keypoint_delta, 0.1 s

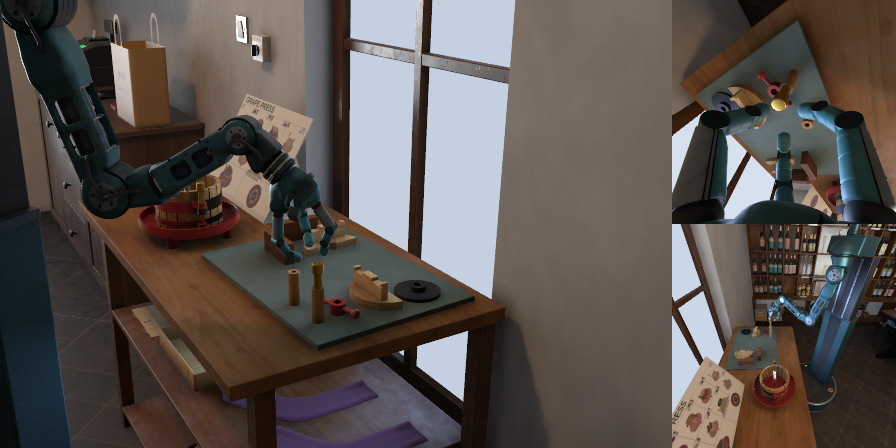R -49 516 1294, 23 96 15, -88 14 45, 40, tips 0 -28 152, 24 14 153, -25 14 153. Base. Camera 678, 0 34 94, 100 0 0

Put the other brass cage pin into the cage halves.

R505501492499499499508499497i500500500m500500500 B500500500
